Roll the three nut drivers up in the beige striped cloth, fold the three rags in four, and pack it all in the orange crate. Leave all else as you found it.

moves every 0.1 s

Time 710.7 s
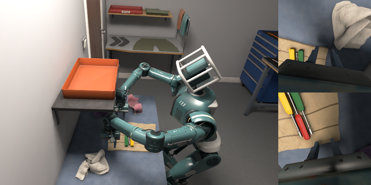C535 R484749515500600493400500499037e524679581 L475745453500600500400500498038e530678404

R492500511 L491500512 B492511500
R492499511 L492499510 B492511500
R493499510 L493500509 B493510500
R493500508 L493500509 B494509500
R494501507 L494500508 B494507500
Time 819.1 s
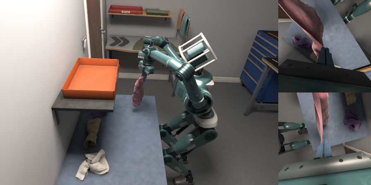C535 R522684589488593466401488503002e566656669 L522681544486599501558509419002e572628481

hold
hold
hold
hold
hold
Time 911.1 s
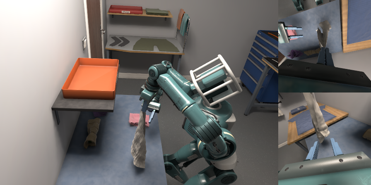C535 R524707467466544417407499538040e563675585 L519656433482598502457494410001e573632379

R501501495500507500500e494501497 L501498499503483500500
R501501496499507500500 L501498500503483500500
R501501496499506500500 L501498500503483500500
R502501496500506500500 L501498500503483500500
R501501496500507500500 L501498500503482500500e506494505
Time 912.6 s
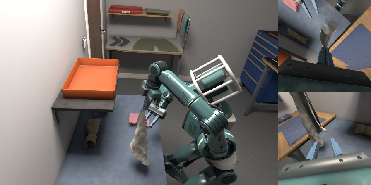C535 R526708462442542430423501564040e551680575 L520654433482598500535506406001e579627383

hold
hold
hold
hold
hold
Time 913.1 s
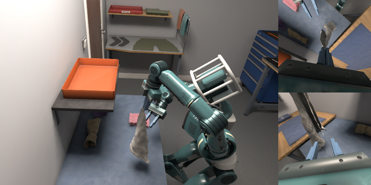C535 R526708462442542430423501564040e551681575 L520654433482598500534506406001e579627383

hold
hold
hold
hold
hold
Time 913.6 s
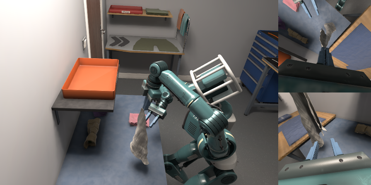C535 R526708462442542430423500564040e551681575 L520654433482598500534506406001e579628383

hold
hold
hold
hold
hold
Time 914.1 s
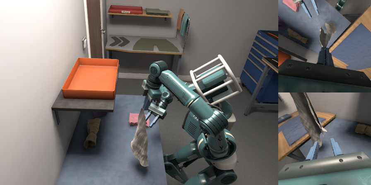C535 R526708462442542430423500564040e551681575 L520654433482598500534506406001e579628383

hold
hold
hold
hold
hold
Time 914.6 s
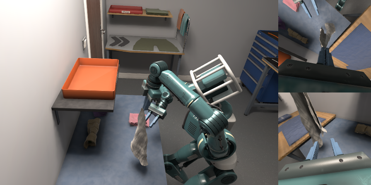C535 R526708462442542430423500564040e551681575 L520654433482598500534506406001e579628383

hold
hold
hold
hold
hold
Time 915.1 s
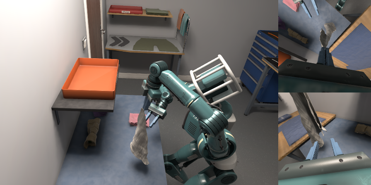C535 R526708462442542430423500564040e551681575 L520654433482598500534506406001e579627383

hold
hold
hold
hold
R493499501501494500500e508495508
R485498501501488500497e514491514
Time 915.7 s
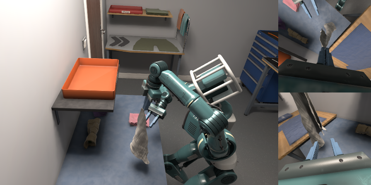C535 R525708462445543428421500561040e552680577 L520654433482598500534506406001e579628383

R482498501500486500500
R482498499500486500500
R484499497500487500500
R486500495500487500500
R486501494501489500500
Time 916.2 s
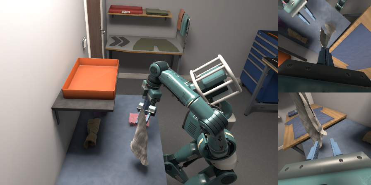C535 R516708461466543417407501538037e556670578 L520654433482598500534506406001e579627383

R487502492500491501500
R491504490500490500497
R494506487500489500500
R496507483500488500497
R497508482500492500500
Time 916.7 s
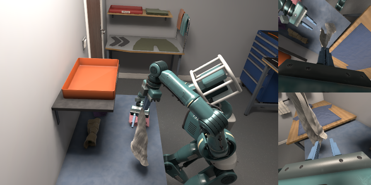C535 R511710454483544412402500519034e548681572 L520654433482598500534506406001e579627383

R497509482
R497509482
R497509482
R498506489
hold
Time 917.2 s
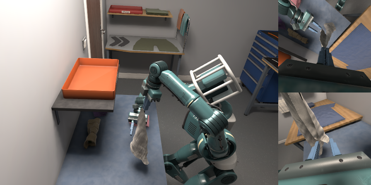C535 R509715445486544411401501516034e543683565 L520654433482598500534506406001e579627383

R500500500
hold
hold
hold
R500499501
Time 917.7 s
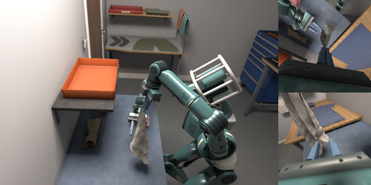C535 R509715445485544411401500516034e543682564 L520654433482598500534506406001e579627383

hold
hold
hold
hold
hold
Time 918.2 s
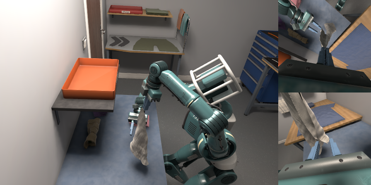C535 R509714446485544411401500516034e543682565 L520654433482598500534506406001e579627383

hold
hold
hold
hold
hold
hold
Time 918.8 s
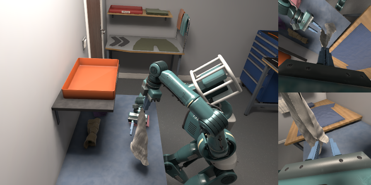C535 R509714446485544411401500516034e543682565 L520654433482598500534506406001e579627383

hold
hold
hold
hold
hold
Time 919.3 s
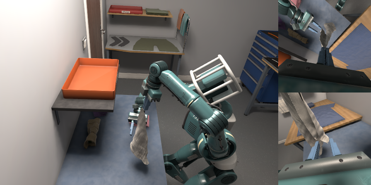C535 R509714446485544411401500516034e543682565 L520654433482598500534506406001e579627383

hold
hold
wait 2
R498504494
R496509487
R496511485e492497484
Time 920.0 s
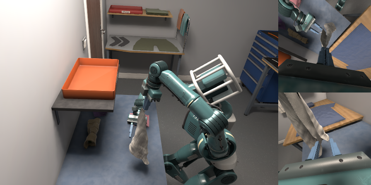C535 R508717442486544411401500516034e541683562 L520654433482598500534506406001e579627383

R497510487e493498485
R498506492
hold
L500500500
hold
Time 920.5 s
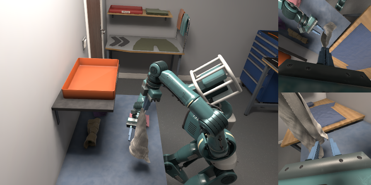C535 R507719439485544411401500516034e539683558 L520654433482598500534506406001e579627383

hold
hold
hold
R500500500500500500466
hold
